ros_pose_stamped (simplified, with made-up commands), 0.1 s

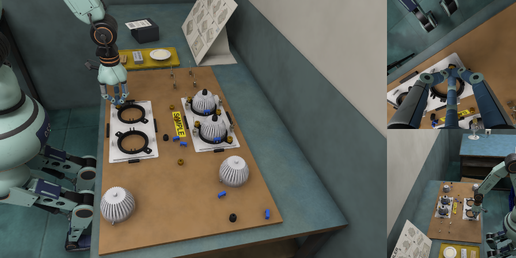R 305 -20 49, 0 0 -100, 89 45 -1, 0, tips 0 -7 147, 7 3 147, -5 4 147. Base. Camera 378 -807 637, 19 70 -69, 98 -22 4
pose: {position: {x: 0.3051, y: -0.0195, z: 0.0486}, orientation: {x: -0.522, y: -0.853, z: 0.003, w: 0.001}}
gripper: {position: 0.0000}
thumb: {thumb_x: 0.0000, thumb_y: -0.0070, thumb_z: 0.1473}
index: {index_x: 0.0072, index_y: 0.0034, index_z: 0.1468}
middle: {middle_x: -0.0049, middle_y: 0.0042, middle_z: 0.1469}
base: {forward: 0.0000, left: 0.0000, turn_left: 0.000}

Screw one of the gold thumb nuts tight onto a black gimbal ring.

pose: {position: {x: 0.3057, y: -0.0182, z: 0.0407}, orientation: {x: -0.728, y: -0.685, z: 0.003, w: 0.002}}
thumb: {thumb_x: 0.0000, thumb_y: 0.0022, thumb_z: 0.1432}
index: {index_x: -0.0017, index_y: -0.0013, index_z: 0.1417}
middle: {middle_x: 0.0040, middle_y: -0.0026, middle_z: 0.1418}
base: {forward: -0.0001, left: -0.0001, turn_left: 0.000}
